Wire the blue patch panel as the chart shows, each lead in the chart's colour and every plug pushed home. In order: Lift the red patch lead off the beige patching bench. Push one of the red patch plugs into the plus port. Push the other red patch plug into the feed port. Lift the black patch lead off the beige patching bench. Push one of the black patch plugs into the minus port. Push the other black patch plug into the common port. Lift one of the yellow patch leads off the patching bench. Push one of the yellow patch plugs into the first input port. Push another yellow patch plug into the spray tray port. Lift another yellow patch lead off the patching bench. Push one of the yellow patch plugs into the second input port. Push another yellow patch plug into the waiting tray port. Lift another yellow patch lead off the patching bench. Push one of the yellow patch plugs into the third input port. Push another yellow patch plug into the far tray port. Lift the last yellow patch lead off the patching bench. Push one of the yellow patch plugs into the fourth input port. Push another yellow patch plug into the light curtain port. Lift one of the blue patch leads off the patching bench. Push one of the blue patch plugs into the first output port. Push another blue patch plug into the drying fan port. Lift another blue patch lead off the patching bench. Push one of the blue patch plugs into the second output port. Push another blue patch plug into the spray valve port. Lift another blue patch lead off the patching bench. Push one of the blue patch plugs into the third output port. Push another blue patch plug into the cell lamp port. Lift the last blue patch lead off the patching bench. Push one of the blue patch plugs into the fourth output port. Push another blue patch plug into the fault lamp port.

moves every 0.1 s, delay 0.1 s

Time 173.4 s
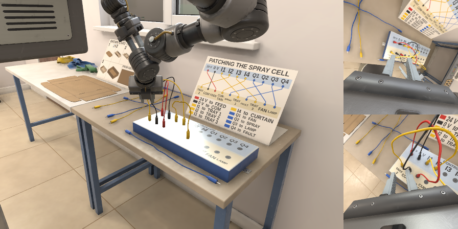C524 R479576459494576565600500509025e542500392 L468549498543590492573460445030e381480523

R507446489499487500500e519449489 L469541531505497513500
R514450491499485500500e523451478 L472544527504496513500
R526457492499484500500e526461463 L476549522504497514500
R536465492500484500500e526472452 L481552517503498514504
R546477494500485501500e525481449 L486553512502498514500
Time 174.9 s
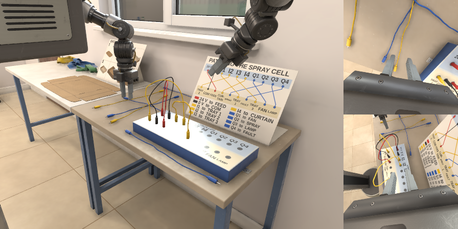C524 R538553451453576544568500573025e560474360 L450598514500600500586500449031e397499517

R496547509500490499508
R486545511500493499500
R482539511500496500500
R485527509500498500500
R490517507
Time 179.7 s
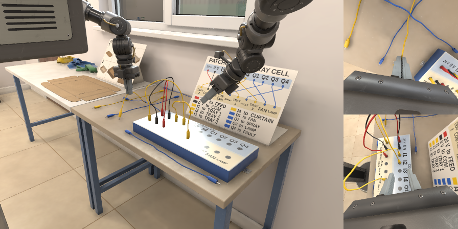C524 R532578457447577536557500582035e553489377 L453588517512599502588490454002e387493521

L510447501501503488500e475477506
L512450502501502489500e481479504
L514452502501502491500e486479503
L514453502501502491500e490480502
L514454502501502492500e492478502
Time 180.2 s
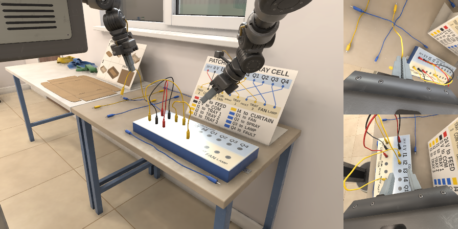C524 R532578457447577537557500582035e553489377 L458564518530595504583476450002e379484523

L514453503501502492500e494480501
L514453502501502493500e494481501
L514452503501501492500e494481500
L514455502501501492500e497481499
L517453502501501492500e500482499
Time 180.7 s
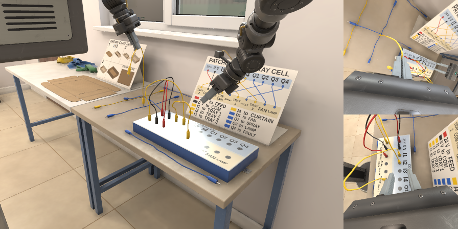C524 R532578457447577536557500582035e553489377 L465538519544590505577465447002e375472523

L520454501501501492500e502483499
L524454500500500491500
L530456499499498490500
L536459499498496490500
L543465497497495490500
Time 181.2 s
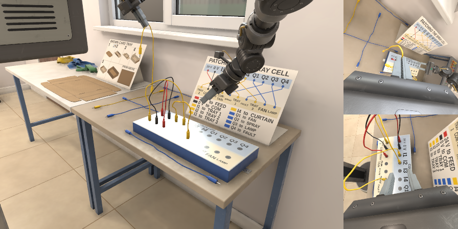C524 R532578457447577537557500582035e553489377 L477515520557582505572453448002e379464522

L548471493495493489500
L551479488494491489500
L552486483493490489500
L551491477493489489500
L549494471493489489500e536507492
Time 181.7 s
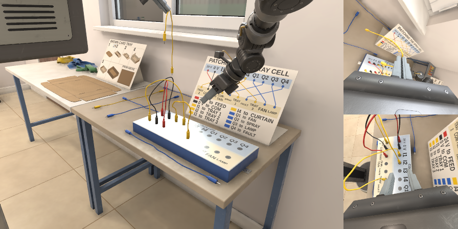C524 R532578457447577537557500582035e553489377 L503503514570571507568436464002e397465520

L545497465493489489500e537506490
L542499460493489490500
L539501456492490490500
L537500456493490490500
L531501456493491490500
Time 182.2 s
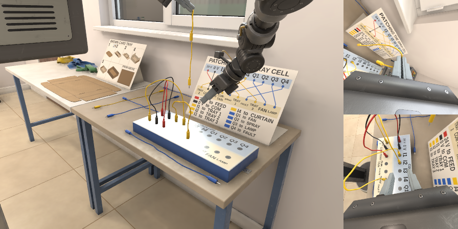C524 R532578457447577537557500582035e553489377 L523503497579560512561423483002e412468515

L525502457494491491500
L517504461495493493500
L510505466497495495500
L502507471
L497508477499499499500e510500492
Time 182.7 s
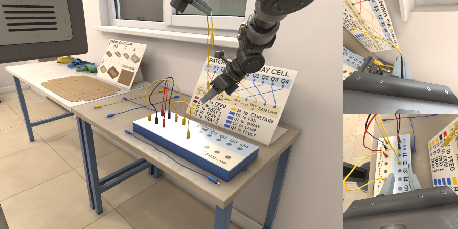C524 R533578457447577537557500582035e553489377 L535504475585550518550414500002e430474505

L494509481e508502495
L494510482e508505495
L493511482500500500500e507506494
L493511483e507503495
L493511482
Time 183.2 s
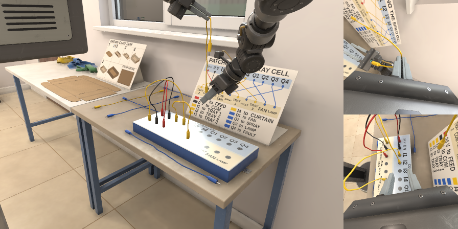C524 R532578457447577537557500582035e553489377 L532509467585549518550413501002e433475503

L493510482
L492510483
L492511483
L493510484
L495508487
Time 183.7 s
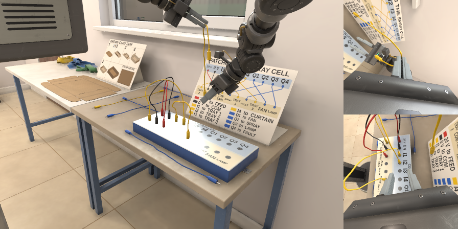C524 R532578457447577537557500582035e553489377 L528515457585549518550413500002e438478499

L496505490
L497504494
hold
hold
hold
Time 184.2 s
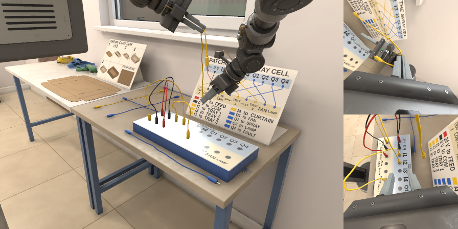C524 R532578457447577537557500582035e553489377 L527517453585549518550413500002e440479497

hold
hold
hold
hold
hold
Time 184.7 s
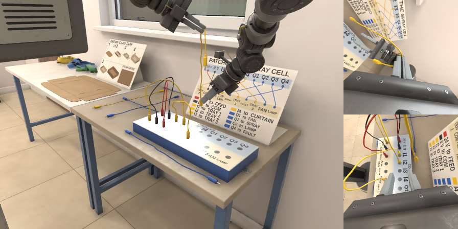C524 R533578457447577537557500582035e553489377 L527517453585549518550413500002e440479497

L500500499
hold
hold
hold
hold
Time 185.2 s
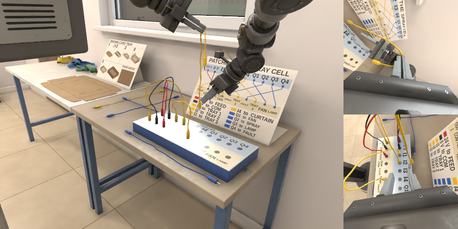C524 R533578457447577537557500582035e553489377 L527517453585549518550413500002e440479497

hold
hold
hold
hold
hold
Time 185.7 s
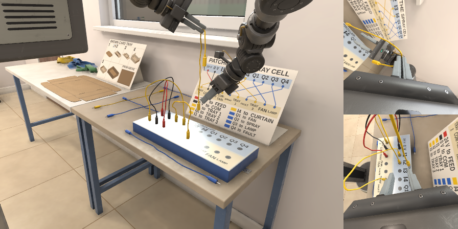C524 R533578457447577537557500582035e553489377 L527517453585549518550413500002e440479497

hold
hold
hold
hold
hold
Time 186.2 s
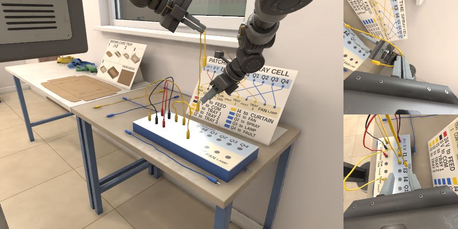C524 R532578457447577537557500582035e553489377 L527517453585549518550413500002e440479497

hold
hold
hold
hold
hold
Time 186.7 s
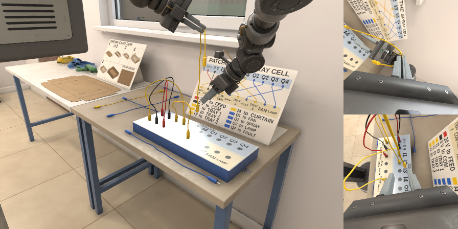C524 R532578457447577537557500582035e553489377 L527517453585549518550413500002e440479497

hold
hold
hold
hold
hold
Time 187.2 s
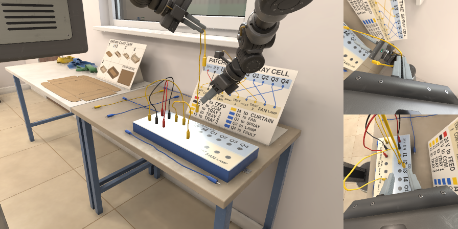C524 R533578457447577537557500582035e553489377 L527517453585549518550413500002e440479497

hold
hold
hold
hold
R499502503
R497505505
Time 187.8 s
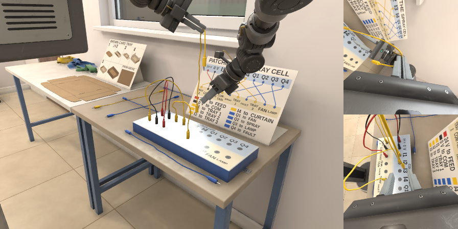C524 R533578457447577537557500582035e553490377 L527517453585549518550413500002e440479497

R495509508
R493513510500499499500
R491516512
R489517512500500499500
R489517510
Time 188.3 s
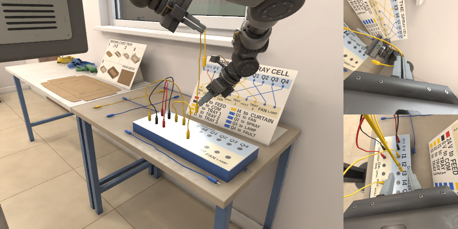C524 R530583461448577536556499583035e550493382 L527517453585549518550413500002e440479497

R491514507
R493510505
R495507503
hold
hold
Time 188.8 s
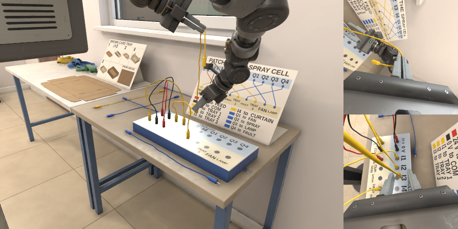C524 R526590464448577536556499583035e546499386 L527517453585549518550413500002e440479497

hold
R500500500500500500464
hold
hold
hold
hold
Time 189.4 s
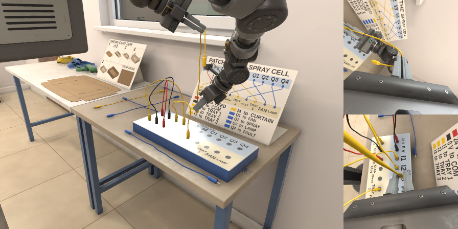C524 R526590465448577536556499583012e546499386 L527517453585549518550413500002e440479497

hold
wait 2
R498501498 L498502500
R496502496 L496506499
R493506493 L492512498
R491509491500500501500 L489517497
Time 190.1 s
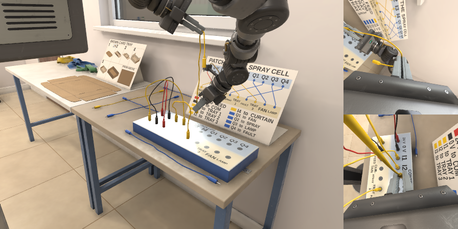C524 R525590464448577536556499583011e546499386 L526519453585549518550413500002e440480497

R491513491 L487522496
R492516493500500501500 L486525496
R495518495 L484528495e495518501
R497518497 L484527496e494517502
R499515499 L485524496e493517502
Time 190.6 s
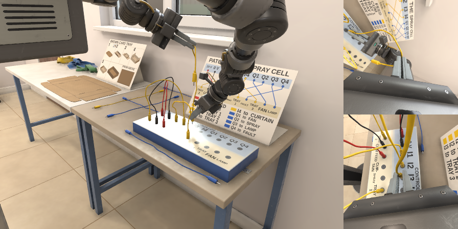C524 R521599460447577536556500583011e546505384 L518532451585549518550413500002e437490498

R500513500 L488520496e492516502
R500511500 L491515497
R500510500 L494510498
R500510499
R500509499
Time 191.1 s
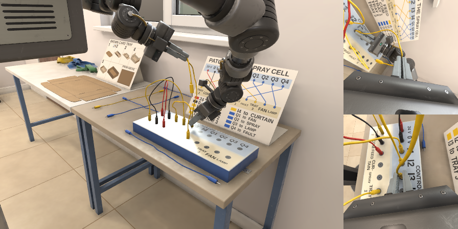C524 R521604460447576536556500583011e543509385 L514539449585549518550413500002e434495499

R500509499
R500509499
hold
L500500501
hold
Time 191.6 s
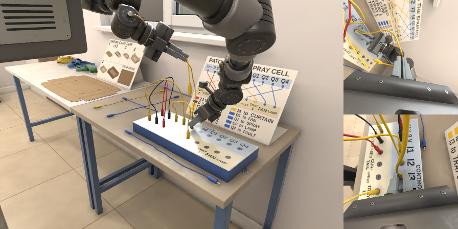C524 R521605460446576537556500583011e542510385 L514539449585549518550413500002e434495500

hold
hold
hold
hold
L502501501
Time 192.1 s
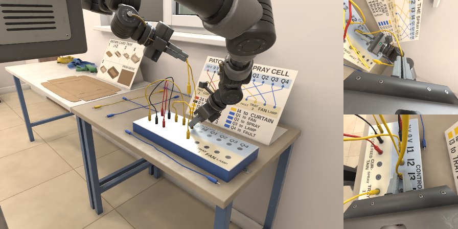C524 R521605460446576537556500583011e542510385 L513539449585549518550413500002e434495500

hold
hold
hold
R500503499
R500502499499500500515
R500501499
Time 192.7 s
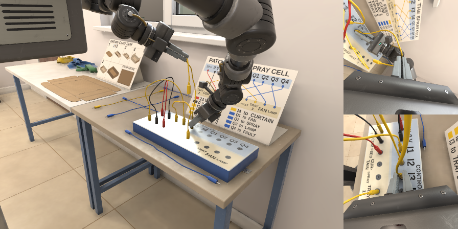C524 R521605460447576537556500583011e542510385 L514539449585549518550413500002e434495500

hold
hold
hold
L500500500
hold
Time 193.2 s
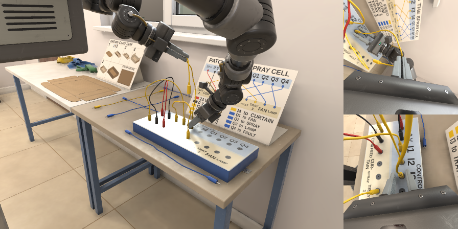C524 R521605460446576536556500583026e542510385 L514539449585549518550413500002e434495500

hold
hold
hold
R502496499
R506492496500500500504
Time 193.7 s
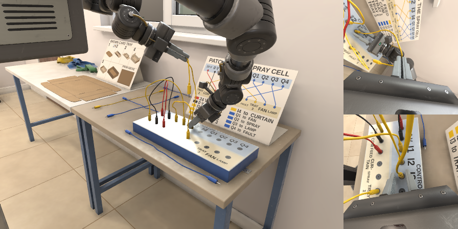C524 R521605460446576536556500583026e542510385 L514539449585549518550413500002e434495500

R512484492
R517477489
R522467485e520471482
R526461482500501500504e522466477
R527456481500502500500
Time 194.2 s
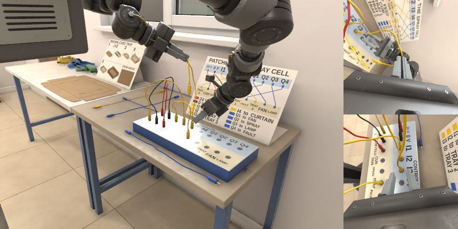C524 R529594455447576536557500582034e551499377 L514539449585549518550413500002e434495500

R526453482500503500500
R522449485500506500500
R519447486500509500500
R512449486500512501500
R505451484500514501505e510471457
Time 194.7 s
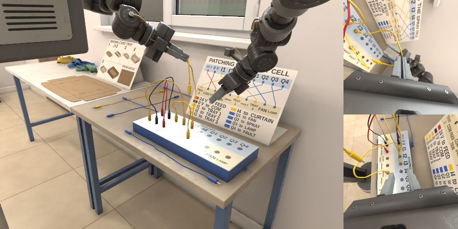C524 R540572447451577541564500577034e559485364 L514539449585549518550413500002e434495500

R495459481500516500500
R486467477500518500500
R477478473500520500497
R471486472500520501500
R466493475500519501500
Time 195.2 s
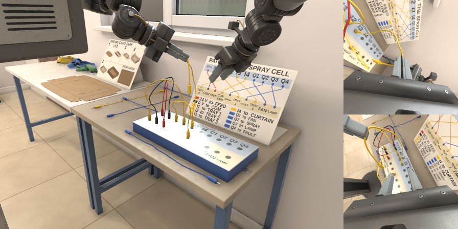C524 R535552435468577555586499551036e563476336 L514539449585549518550413500002e434495500

R464496480500519501500e500501486
R467498489499517500500
R473498497499515500500
R481498503500511500500
R487499504501507500500
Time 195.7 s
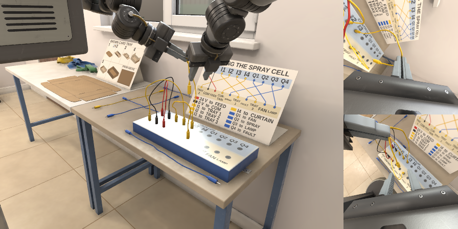C524 R519550428485577562597500523036e563476337 L514539449585549518550413500002e434495500

R494500503
R497500501500501500500
hold
hold
R500500500
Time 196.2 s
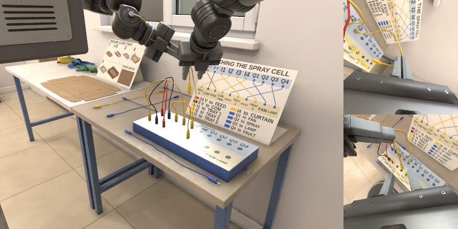C524 R517550429488577563598500518036e563476339 L514539449585549518550413500002e434495500

R500501501499500500500
R501504503497500500500
R500507507496500499500
R499511512494500498500
R499515515494500498500
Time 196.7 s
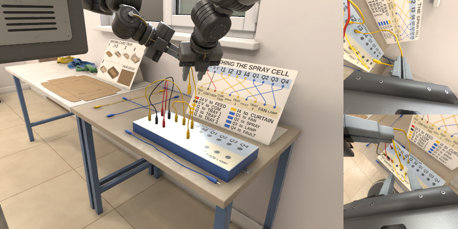C524 R517551430488579561598500519036e563476342 L514539449585549518550413500002e434495500

R498518516495500499500
R498519514497500499500
R499517511
R499513508499500500500
R499509506
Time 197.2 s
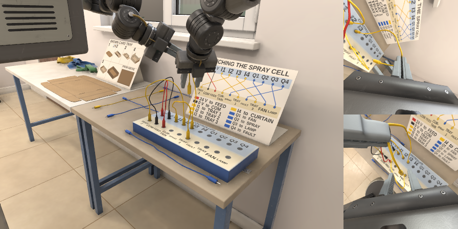C524 R516560438490583555598499519036e561479355 L514539450585549518550413500002e434495500

R499505503
hold
R499500500
hold
hold
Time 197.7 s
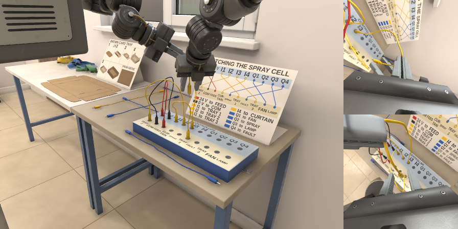C524 R516562439490583554598500519036e561481357 L514539449585549518550413500002e434495500

R500500500500500500464
hold
hold
hold
hold
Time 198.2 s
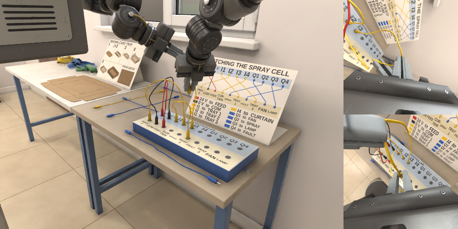C524 R516563439490583555598500519011e561481357 L514539449585549518550413500002e434495500

hold
hold
hold
L500500500500500500528
hold
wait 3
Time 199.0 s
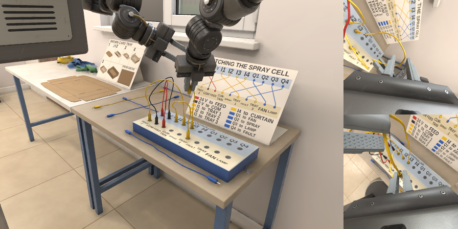C524 R516563439490583555598500519011e561481357 L514539449585549518550413500030e434495500

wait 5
L498499499
hold
hold
hold
R497501495 L499500499500501501500
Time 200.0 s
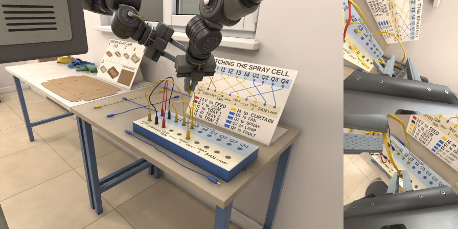C524 R516563439490583555598500519011e561481357 L514539449585549518550413500030e434496500

R493502488501499500500e501502492 L497499499501504502500
R487505477502498500500e502506484 L495497498502508503500
R483509468502497501500 L494496497503511504500e487485513
R484516462502496501500 L492496497504514506500
R489523459503495501500 L492495497504516507500
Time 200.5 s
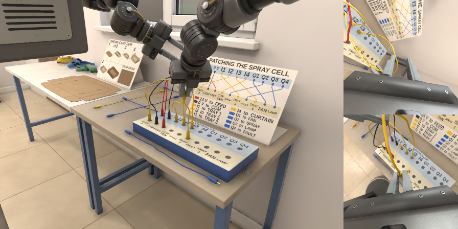C524 R510565429488582556598500522011e562483351 L512538448584553510554416492030e431492503

R499532462504494501500 L493495499504517508500
R509538469504494502500 L494494501504517508500
R518541479504494502500 L495494502504517508500
R523540488503494501500e494517475 L495494504504518507500
R525535499503495500500e496512494 L496494506504517507500
